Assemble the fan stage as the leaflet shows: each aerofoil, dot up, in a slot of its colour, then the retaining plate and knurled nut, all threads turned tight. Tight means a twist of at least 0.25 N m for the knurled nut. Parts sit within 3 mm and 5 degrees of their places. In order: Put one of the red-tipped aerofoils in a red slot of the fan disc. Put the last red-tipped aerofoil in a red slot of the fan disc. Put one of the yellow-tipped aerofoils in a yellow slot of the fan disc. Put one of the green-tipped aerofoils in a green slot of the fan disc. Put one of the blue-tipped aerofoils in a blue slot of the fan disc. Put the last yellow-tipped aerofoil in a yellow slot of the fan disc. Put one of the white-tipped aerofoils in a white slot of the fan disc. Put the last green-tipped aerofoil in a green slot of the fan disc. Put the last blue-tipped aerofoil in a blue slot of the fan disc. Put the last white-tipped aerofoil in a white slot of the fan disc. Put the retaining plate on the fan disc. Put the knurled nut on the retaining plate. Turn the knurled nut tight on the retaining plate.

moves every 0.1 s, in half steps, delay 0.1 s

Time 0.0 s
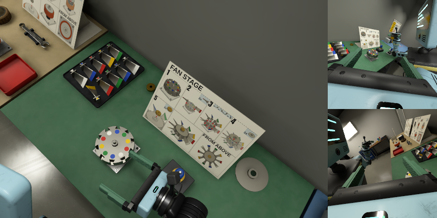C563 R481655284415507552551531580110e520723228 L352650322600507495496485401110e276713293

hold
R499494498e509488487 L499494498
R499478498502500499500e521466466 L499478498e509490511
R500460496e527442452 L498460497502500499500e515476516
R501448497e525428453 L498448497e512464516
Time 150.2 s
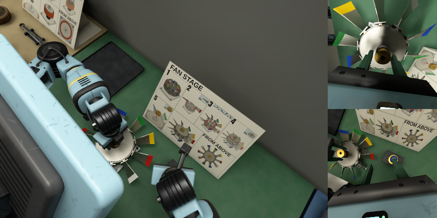C563 R520685294504589545600500490056e551674211 L470715322501600500566500575048e419670380

L501500502500488500500
L501500502498448501500
L500500500498410501500
L498500501500392500500
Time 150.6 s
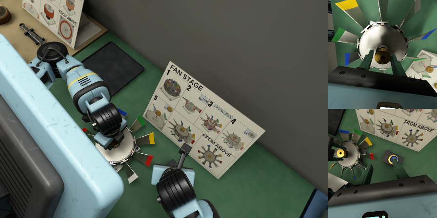C563 R520685294504589545600500490056e551674211 L471715322500600499544501590048e419671380

L500500500500388500500e500498500
L500500500500388500500
L500500500500388500500
L500500500498388501500
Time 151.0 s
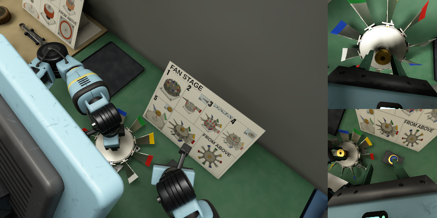C563 R520685294504589545600500490056e551674211 L470715322501600500464501593048e419671380

L500500500498390501500
L500500500501390502500e502500499
L500500500501388502500
L500500500500388500500
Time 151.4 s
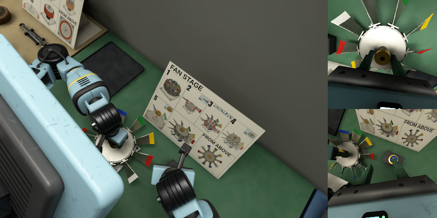C563 R520685294504589545600500490056e551674211 L470714322501600500407501537048e419672379

L500502500498388501500
L501500502500390500500
L500500500500390500500e503500498
L499500498500388500500
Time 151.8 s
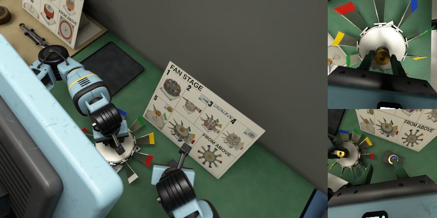C563 R520685294504589545600500490056e551674211 L471715322501600500410501457048e419673379

L500500500500388500500
L500500500500388500500
L500500500498388501500e502492499
L500500500498388501500e500474504
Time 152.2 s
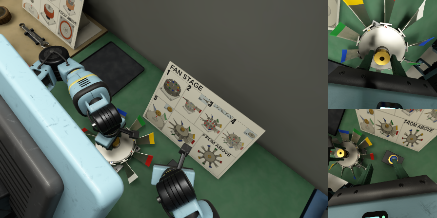C563 R520685294504589545600500490056e551674211 L470715322501600500472500404048e419674379

L500498500500390500500
L500500500501390502500
L500500500500388500500e501500497
L500500500498388501500
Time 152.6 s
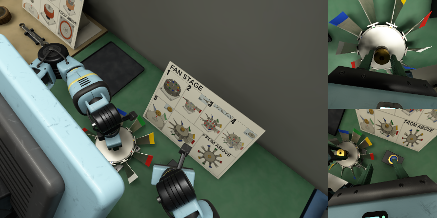C563 R520685294504589545600500490056e551674211 L471715322500600500551500414048e419672380

L500500500498388501500
L500502500499388503500
L500500500501388502500e502500499
L500498500500390500500
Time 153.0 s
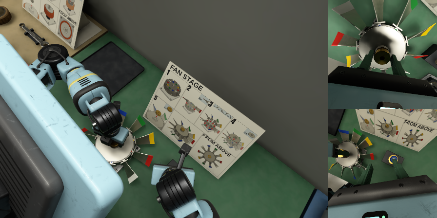C563 R520685294504589545600500490056e551674211 L470715322500600499598500480048e419673379

L500500500500400500500
L500502500500438500500
L500500500
hold
